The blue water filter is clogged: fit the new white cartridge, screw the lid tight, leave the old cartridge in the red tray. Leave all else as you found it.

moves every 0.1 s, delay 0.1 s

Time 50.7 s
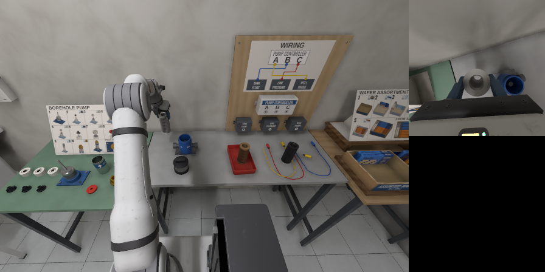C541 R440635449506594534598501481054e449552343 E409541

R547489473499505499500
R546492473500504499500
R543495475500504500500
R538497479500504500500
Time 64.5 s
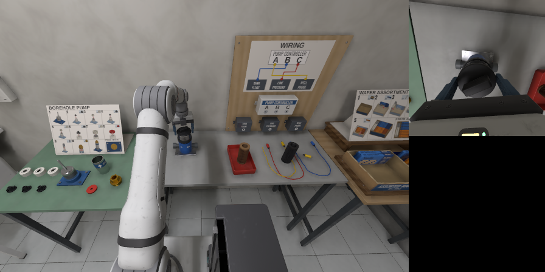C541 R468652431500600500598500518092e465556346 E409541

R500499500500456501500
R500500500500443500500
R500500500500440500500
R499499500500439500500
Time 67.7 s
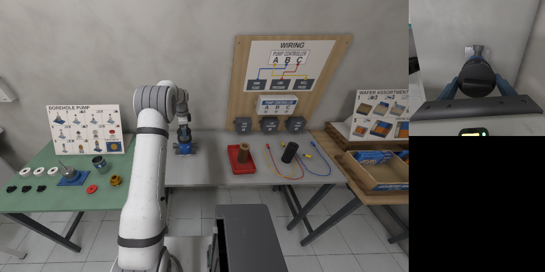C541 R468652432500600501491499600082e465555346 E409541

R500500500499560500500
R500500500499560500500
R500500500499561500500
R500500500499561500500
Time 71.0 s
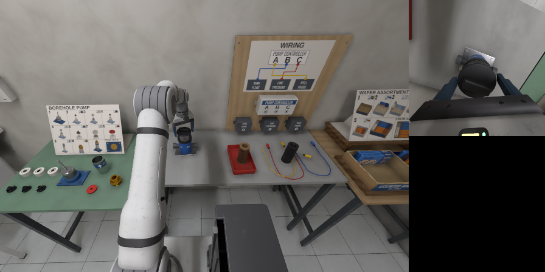C541 R468652431500600500415500447092e465556346 E409541

R500499500500443500460
R500500500500462500460
R500500500500487500460
R500500500500520500460
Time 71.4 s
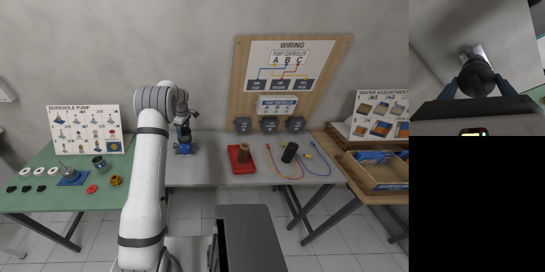C541 R468652431500600500465500406083e465556347 E409541

R500500500500545500490
R500500500500558500490
R500500500500560500490
R500500500500561500500
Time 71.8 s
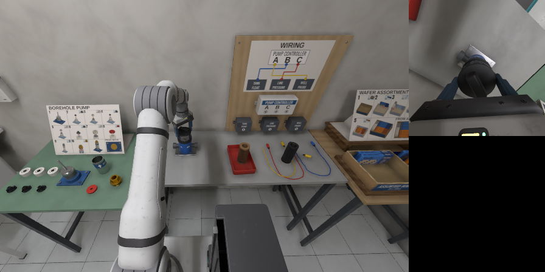C541 R468652431500600500418500442083e465556347 E409541

R500500500500561499500
R500500500500561499500
R500500500500560500500
R500500500499560500500
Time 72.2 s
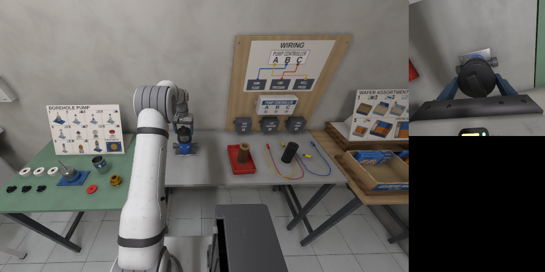C541 R467652431500600501403500523083e465555346 E409541

R500500500499560500500
R500500500499561500500
R500500500499561499500
R500500500499561500500
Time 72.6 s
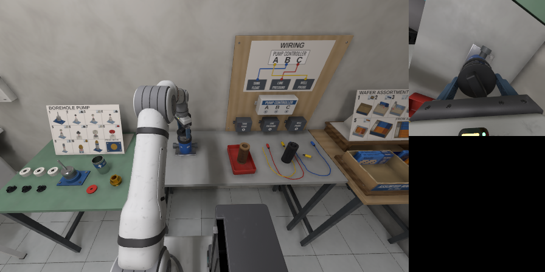C541 R468652432500600501451499587083e465555346 E409541

R500500500499560500500
R500500500499560500500
R500500500499560500500
R500500500499561500500
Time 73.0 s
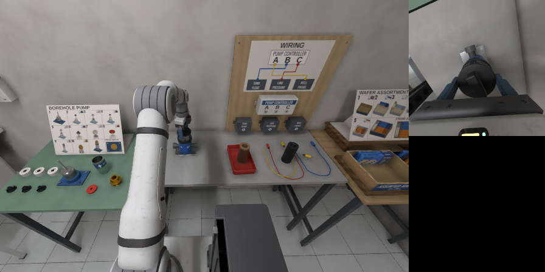C541 R468652432500600501532499595083e465555346 E409541

R500500500499561500500
R500500500499561500500
R500500500499557501510
R500500500499538501500
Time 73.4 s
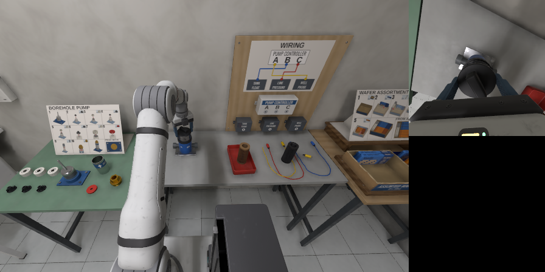C541 R468652432501600501592499540083e465555346 E409541

R500500499499513501500
R500500499499481500500
R500500500500456500500
R500500500500443500500
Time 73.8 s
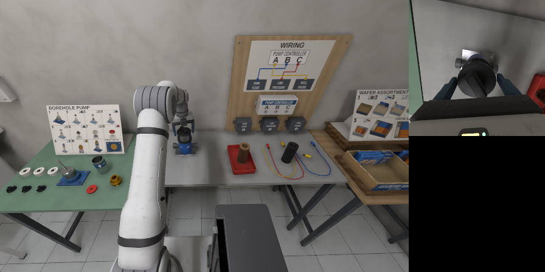C541 R468652431500600500594500535093e465556347 E409541

R500500500500441500500
R500500500500441500500
R500500500500441501500
R500500500500441501500
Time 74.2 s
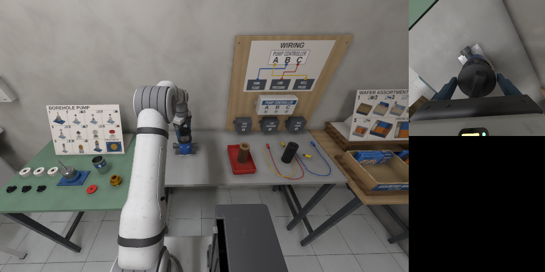C541 R468652431501600500539500592093e465556347 E409541

R500499500500441500500
R500499500500441500500
R500500500500441500500
R500500500500441500500
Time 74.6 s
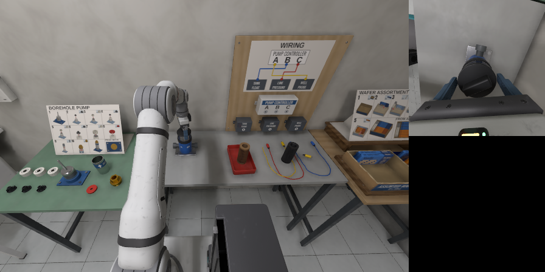C541 R468652431500600500459500591093e465556347 E409541

R500500500500441500500
R499500500500441500500
R500500500500441500500
R500500500500441500500
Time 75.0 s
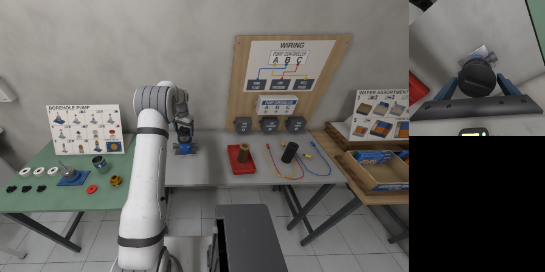C541 R468653431500600500406500533093e465556347 E409541

R500499500500441500500
R500500500500441500500
R500500500500441500500
R500500500500441500500
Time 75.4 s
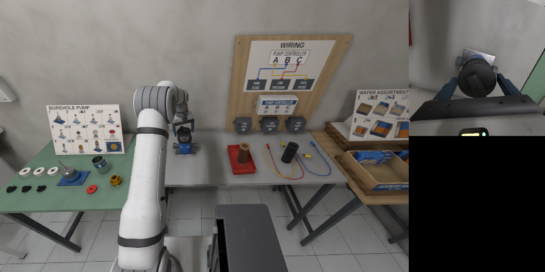C541 R468652431500600500411500454093e465556347 E409541

R500500500500441500500
R500500500500441500500
R500500500500442500500
R500499500500442500500
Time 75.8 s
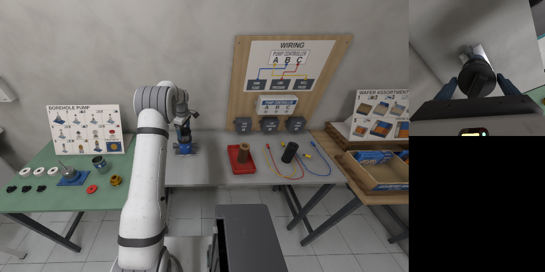C541 R468653431500600500473500404093e465556347 E409541

R500499500500441500500
R500500500500441500500
R500500500500441500500
R500500500500441500500
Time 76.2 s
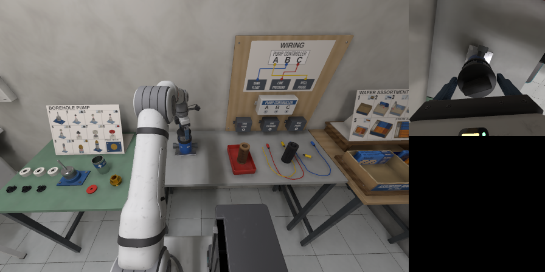C541 R468652431500600500551500414093e465556347 E409541

R500499500500445501500
R500500500500464501500
R500500500500485500500
hold
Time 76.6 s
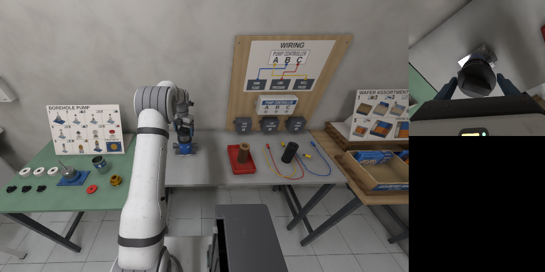C541 R468652432500600500592500460093e465556347 E409541

hold
R500500500500500500500
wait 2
R500499500500501500460
R500500500500505500460
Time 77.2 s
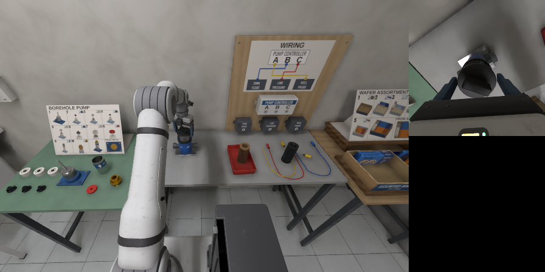C541 R468652432500600500592500461093e465556347 E409541

R500500500500523500460
R500500499500543500460
R500500499500555500490
R500500500500558500490
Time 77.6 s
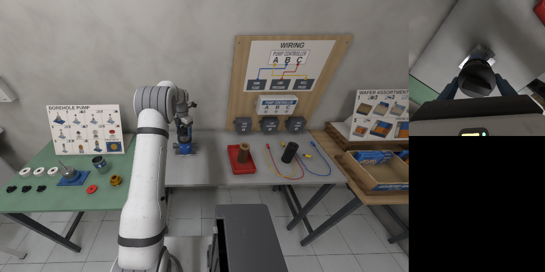C541 R468652431500600500570500429082e465556347 E409541

R500500500500559500490
R500500500500558500500
R500500500500558500500
R500500500500558500500
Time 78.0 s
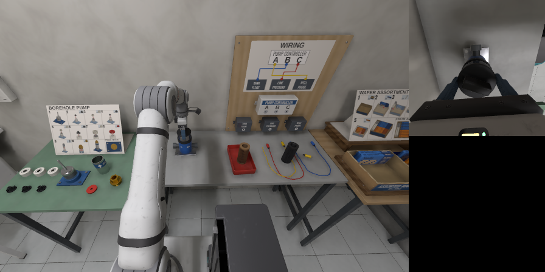C541 R468653431500600500497500400082e465556347 E409541

R500500500500558500500
R500500500500558500500
R500500500499558500500
R500500500499558500500
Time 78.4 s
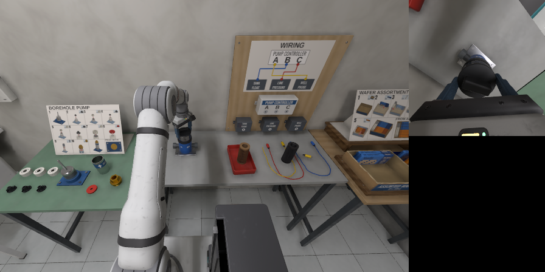C541 R468653431500600501426500433082e465556347 E409541

R500500500499558500500
R500500500499559500500
R500500500499559500500
R500500500499558500500
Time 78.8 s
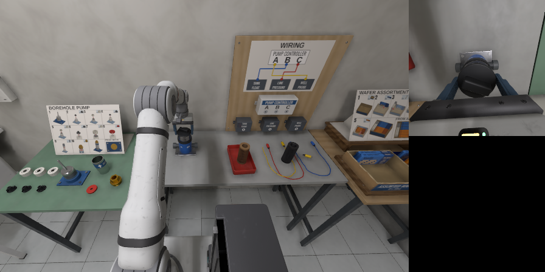C541 R468653431500600501400500507082e465556347 E409541

R500500500499558500500
R500500500499558500500
R500500500499558500500
R500500500499558500500
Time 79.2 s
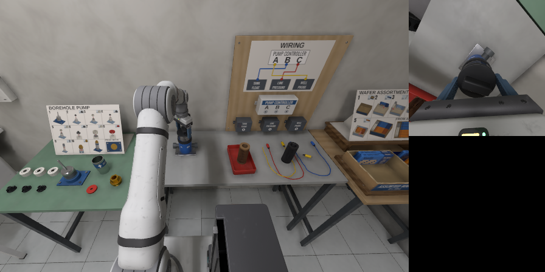C541 R468653432500600501436500577082e465556347 E409541

R500500500499558501500
R501500500499558501500
R501500500500558501500
R501500500500557501500
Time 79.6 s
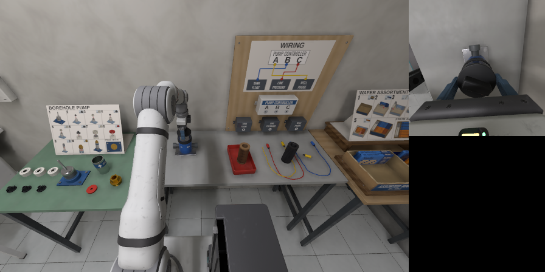C541 R468653432501600501510499599082e465556347 E409541

R501500500500549501500
R500500500500538501500
R500500500500526501500
R500500500500518501500
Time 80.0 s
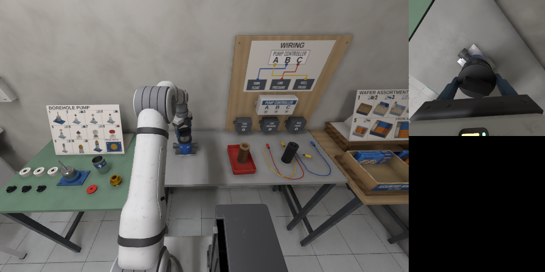C541 R468653432501600500566499575082e465556347 E409541

R500500500500515501500
R500500500500514501500
R500500500500514501500
R500500500500514501500
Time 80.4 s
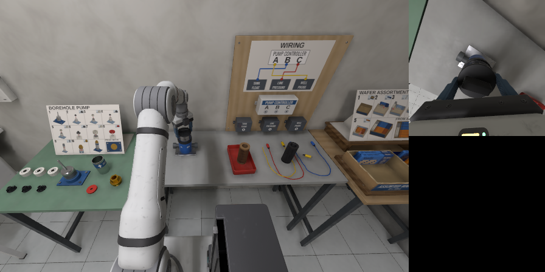C541 R468653432501600500579499561082e465556347 E409541

R500500500500515501500
R500500500500514501500
R500500499500512501500
R500500500500500500500
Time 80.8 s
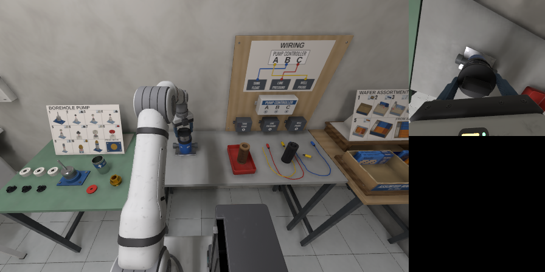C541 R468653432501600500586499550082e465556347 E409541

hold
hold
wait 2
R500500500500500500528
hold
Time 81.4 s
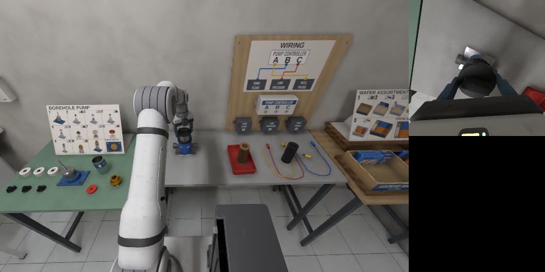C541 R468653432500600500586499550082e465556347 E409541

R500499500
R500498500
R500493500
R500486500
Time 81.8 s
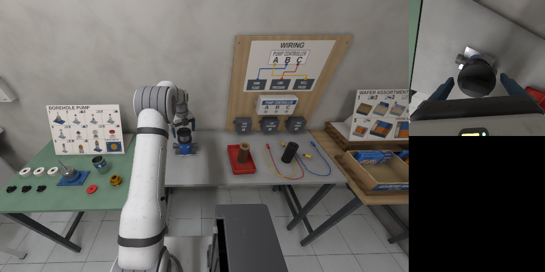C541 R468653432500600500587499550110e465556347 E409541

R500472500
R500460499
R500453493
R500454485
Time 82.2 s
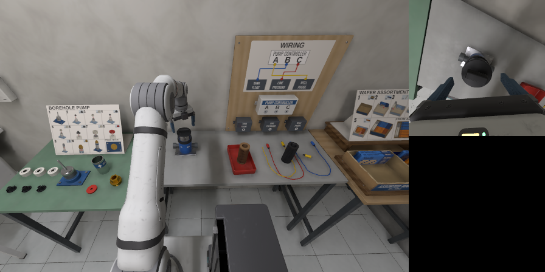C541 R468640431500600501587499550110e465552344 E409541

R501463473
R502474465499500500500
R502484469
R501491479
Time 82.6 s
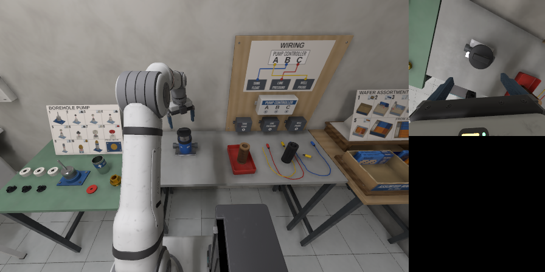C541 R468627420500600500587499550110e465542333 E409541

R501497491
R500499497
R500499500
hold
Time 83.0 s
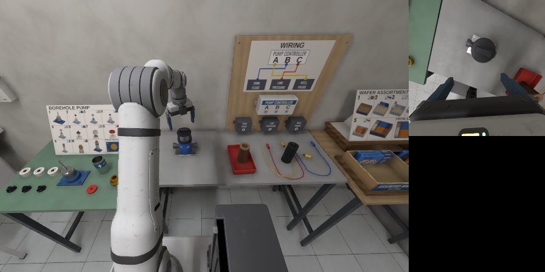C541 R468625417500600500587500550110e465538328 E409541

hold
hold
hold
hold
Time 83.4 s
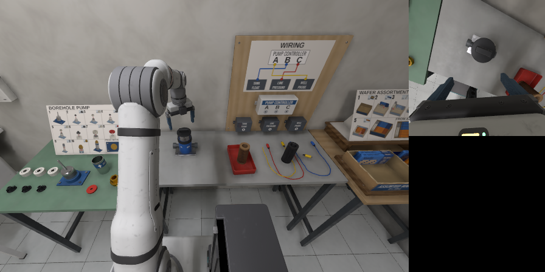C541 R468625417500600500587500550110e465538328 E409541

hold
hold
hold
hold
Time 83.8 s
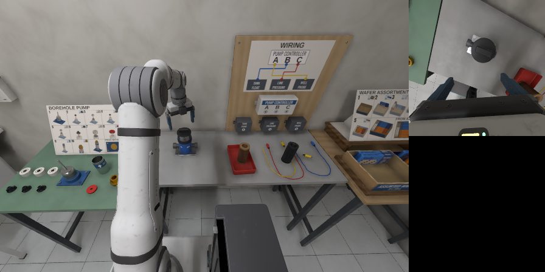C541 R468625417500600500587500550110e465538329 E409541

done
